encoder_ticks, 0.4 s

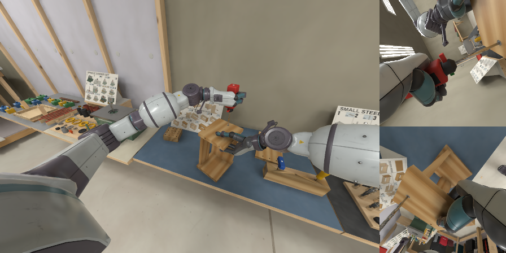R joints 121 30 -115 106 -52 19 -46, 666 182 1038, 2 100 1, 2 1 -100, 11, tips 22 40 153, 30 71 155, 7 72 154. L joints 73 51 -42 99 -42 32 33, 834 149 1204, 89 -46 -1, 46 88 -16, 0, tips 13 -57 141, 28 -39 131, 8 -44 97. Torso joints 474. Base. Head 33 36. Camera 193 47 1450, 68 44 -59, 54 -84 0
3425,2391,740,3250,1458,2261,1527,11,22,40,153,30,71,155,7,72,154,2882,2630,1574,3180,1572,2410,2423,0,13,-57,141,28,-39,131,8,-44,97,474,0,0,2048,2420,2461

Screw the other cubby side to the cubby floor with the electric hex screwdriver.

3416,2397,749,3246,1461,2269,1516,0,27,79,136,29,43,141,7,59,148,2883,2625,1577,3157,1580,2460,2404,0,17,-75,133,27,-35,128,9,-39,93,474,0,0,2048,2419,2461
